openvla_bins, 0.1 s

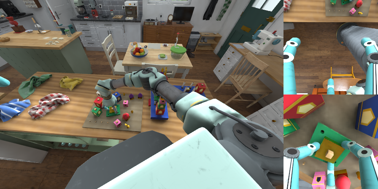R -221 111 731, 1 65 76, 98 -16 13, 58, tips 0 -36 147, 33 18 150, -32 18 151. L -384 -1 183, 0 65 76, 90 -33 28, 142, tips 0 82 147, 71 -41 147, -71 -41 147. Base. Head -26 49. Camera 671, 0 -65 -76

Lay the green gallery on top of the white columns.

130 116 116 127 129 130 77 128 128 128 128 128 128 128 128 128 128 128 128 128 128 128 255 128 128 128 128 128 128 128 128 128 128 128 128 128 128
